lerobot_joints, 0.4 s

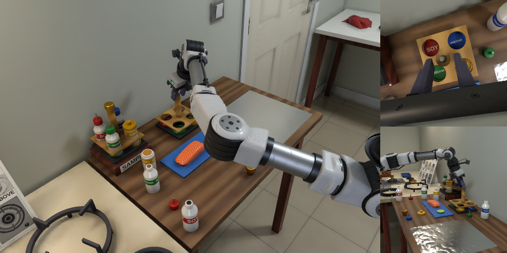R joints -27 103 85 73 -86 -77 143, 931 -128 153, 43 -9 -90, -18 -98 1, 33. Torso joints 588. Base. Camera 300 578 735, 50 -61 -62, -80 -60 -5
{"j1.pos": -27.0, "j2.pos": 103.4, "j3.pos": 85.3, "j4.pos": 72.7, "j5.pos": -86.2, "j6.pos": -77.2, "j7.pos": 142.8, "grip.pos": 30, "t1.pos": 588.3, "forward.pos": 0.0, "left.pos": 0.0, "turn_left.pos": 0.0}

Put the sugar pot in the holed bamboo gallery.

{"j1.pos": -29.9, "j2.pos": 106.4, "j3.pos": 82.8, "j4.pos": 75.0, "j5.pos": -88.2, "j6.pos": -80.3, "j7.pos": 140.9, "grip.pos": 30, "t1.pos": 588.0, "forward.pos": 0.0, "left.pos": 0.0, "turn_left.pos": 0.0}
